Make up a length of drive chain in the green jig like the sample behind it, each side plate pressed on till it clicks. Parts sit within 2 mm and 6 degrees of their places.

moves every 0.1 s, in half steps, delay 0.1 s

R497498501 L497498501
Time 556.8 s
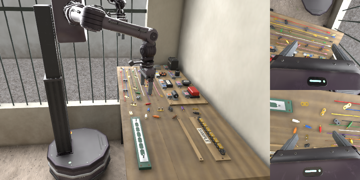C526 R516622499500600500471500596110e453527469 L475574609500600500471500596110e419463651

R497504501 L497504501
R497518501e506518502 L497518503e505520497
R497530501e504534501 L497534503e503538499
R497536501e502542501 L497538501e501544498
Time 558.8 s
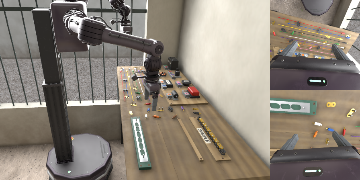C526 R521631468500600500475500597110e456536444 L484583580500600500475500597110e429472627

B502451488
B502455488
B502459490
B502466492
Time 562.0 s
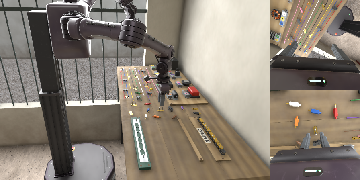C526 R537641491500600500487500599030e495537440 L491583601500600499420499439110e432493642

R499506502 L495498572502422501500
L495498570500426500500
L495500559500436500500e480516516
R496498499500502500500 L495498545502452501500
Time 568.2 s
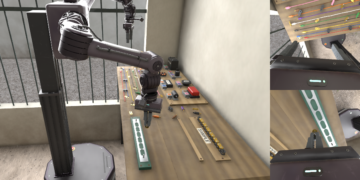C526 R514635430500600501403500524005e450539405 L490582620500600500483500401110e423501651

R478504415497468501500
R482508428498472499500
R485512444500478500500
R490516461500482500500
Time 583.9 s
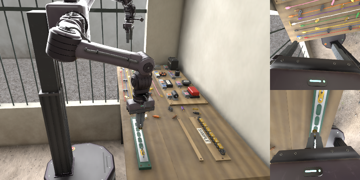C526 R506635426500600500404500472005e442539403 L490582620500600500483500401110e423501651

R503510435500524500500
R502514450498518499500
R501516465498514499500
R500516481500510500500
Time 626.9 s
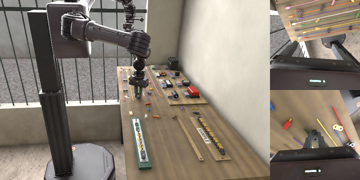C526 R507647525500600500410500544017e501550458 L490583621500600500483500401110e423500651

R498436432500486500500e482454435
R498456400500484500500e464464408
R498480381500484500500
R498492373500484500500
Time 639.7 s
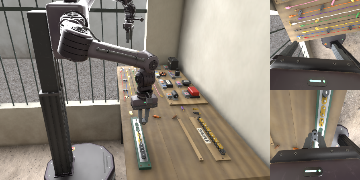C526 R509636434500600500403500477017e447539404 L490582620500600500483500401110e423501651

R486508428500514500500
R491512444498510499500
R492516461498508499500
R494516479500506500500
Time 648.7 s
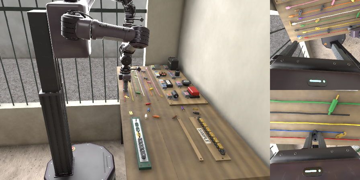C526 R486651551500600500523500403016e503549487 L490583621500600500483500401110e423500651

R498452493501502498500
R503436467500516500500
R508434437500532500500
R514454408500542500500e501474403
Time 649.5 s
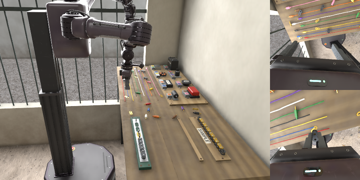C526 R490636525500600500485500401016e502540458 L490582621500600500483500401110e423500651

R517498381500546500500
R515500379498546499500
R515500379498544499500
R517500379500544500500
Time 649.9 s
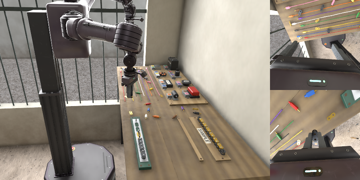C526 R494636499500600500452500412016e489539431 L490583621500600500483500401110e423501651

R517500379500544500500
R517498379500544500500
R517498381498544499500
R517498381498544499500
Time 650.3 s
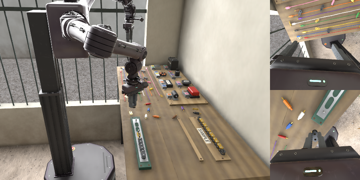C526 R499636469500600501423501437016e461539409 L490582620500600500483500401110e423501651

R516500383500544500500
R515500391500542500500
R514500401498538499500
R512504415498532499500
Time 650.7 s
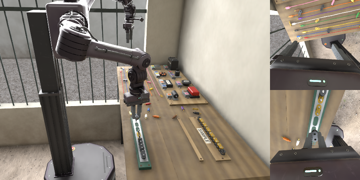C526 R503636446500600501408500462016e449539404 L490582620500600500483500401110e423501651

R510508427500528500500
R506512443500522500500
R505514460498516499500
R501516479498512499500
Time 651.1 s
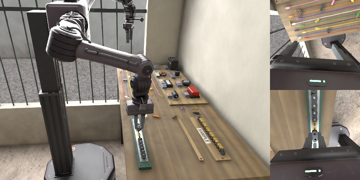C526 R506638430500600501401500483016e443539403 L490582620500600500483500401110e423501651

R500514494
R498506499500502500500
R497500501
hold
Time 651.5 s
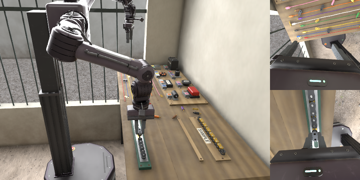C526 R506641427500600500401500489016e444539403 L490582620500600500483500401110e423501651

hold
hold
hold
R498498506
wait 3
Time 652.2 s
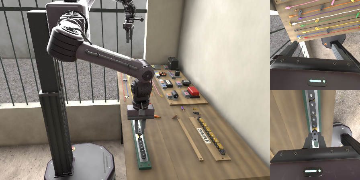C526 R506641427500600500401500489016e444539403 L490582620500600500483500401110e423501651

hold
R497500501
R497504501
R497508501
R497508501
R497508501
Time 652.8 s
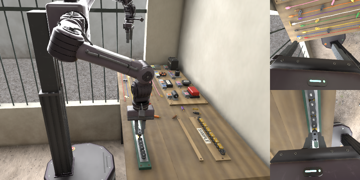C526 R506643427500600500401500489016e445539403 L490582620500600500483500401110e423501651

R497508501
R497510501
R497510501
R497508501
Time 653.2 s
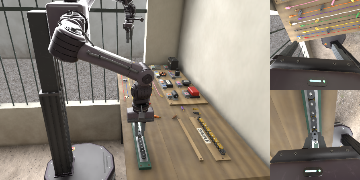C526 R506645427500600500401500489016e446539404 L490582620500600500483500401110e423501651

R497508501
R497506501
hold
hold
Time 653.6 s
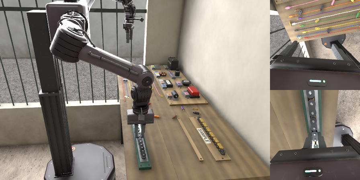C526 R506647427500600500401500489016e447540404 L490582620500600500483500401110e423500651

hold
R499500502500500500510
R499500502500500500508
hold
R497500501
hold
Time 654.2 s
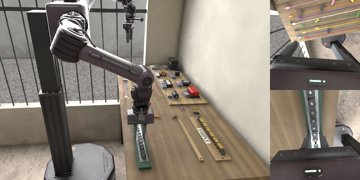C526 R506647427500600500401500489024e447540404 L490582620500600500483500401110e423501651

hold
R497492501
R497474501
R497456509
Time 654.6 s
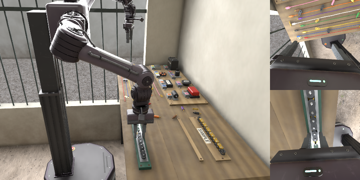C526 R506645427500600500401500488024e446539404 L490582620500600500483500401110e423501651

R492452544
R485460577500498500503
R481476601498496499500
R479490611500496500500
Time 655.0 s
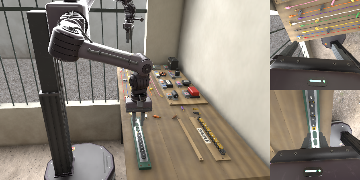C526 R504637439500600500401500488024e445539403 L490582620500600500483500401110e423500651

R479496613500496500500
R478498611499496502500
R478500602e580504531
R481502593502498501500e575502536
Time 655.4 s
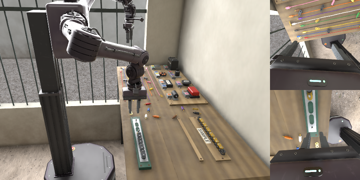C526 R499637464500600499401500485027e458540407 L490582621500600500483500401110e423500651

R485506577e564504534
R487512565500498500500
R490516549
R491520533500498500500
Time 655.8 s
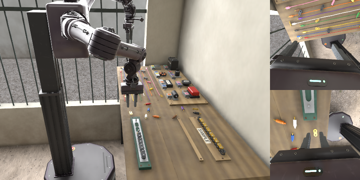C526 R496639481500600499401500483027e475542417 L490583621500600500483500401110e423501651

R495518515
R496514505
hold
hold
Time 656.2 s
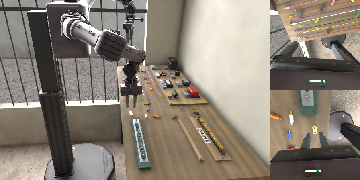C526 R495643483500600499402500483027e477544419 L490582621500600500483500401110e423501651

hold
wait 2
R499500497
hold
R499500497
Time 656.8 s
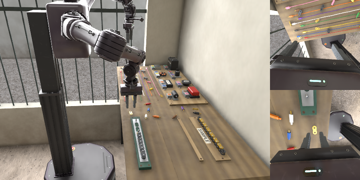C526 R495643483500600499402500483027e477544419 L490583621500600500483500401110e423501651

hold
hold
R498512499
R499524497
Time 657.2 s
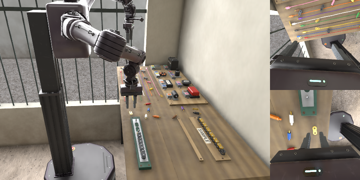C526 R496643483500600499402500483027e477544419 L490582621500600500483500401110e423501651

R501530498
R500532500
R498526499
R498518499
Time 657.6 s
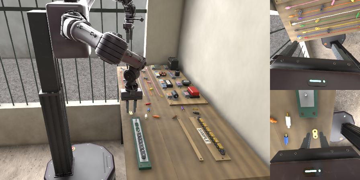C526 R496650483500600499402499483027e478546420 L490582621500600500483500401110e423501651

hold
hold
R497500501501500498472
hold
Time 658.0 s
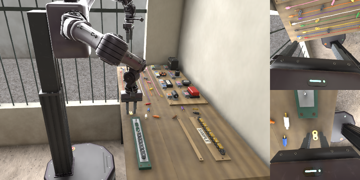C526 R496652483500600499402500483027e478547420 L490582621500600500483500401110e423501651

hold
hold
hold
hold
hold
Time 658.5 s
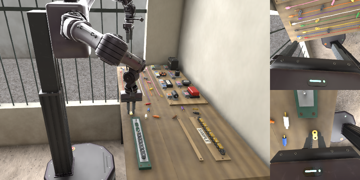C526 R496652483500600500402500482015e478547420 L490583621500600500483500401110e423501651

hold
R498478499
R498454493
R501438473
R505434447
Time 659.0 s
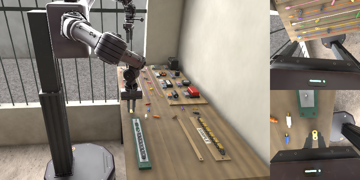C526 R496647482501600500402501483015e476545419 L490583621500600500483500401110e423501651

R511452417501502503500
R514476395499504502500
R515492385500504500500
R515498385
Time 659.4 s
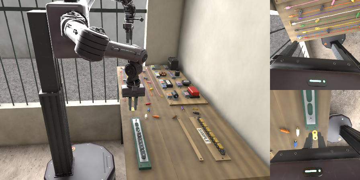C526 R499637465500600500401500484015e461541409 L489582621500600500483500401110e423501651

R515500385
R515498385498502499500
R515498387498504499500
R516500389
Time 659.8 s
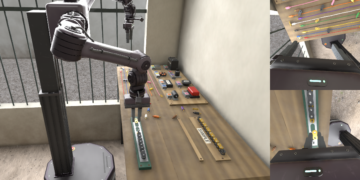C526 R503637440500600500401500486015e445539403 L490582620500600500483500401110e423501651

R515500398
R512500409500502500500e490506499 Le503498499
R510504421
R510506434499502497500
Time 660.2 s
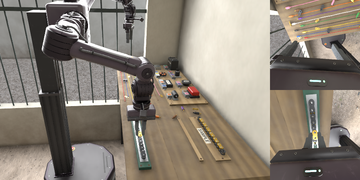C526 R507637414500600501401500488015e440539403 L490582620500600500483500401110e423500651

R504512451498502499500
R503516465
R502516482
R500512494
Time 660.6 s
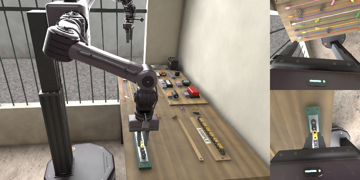C526 R509641404500600500401500489015e442539403 L490582620500600500483500401110e423500651

hold
hold
hold
R497498501
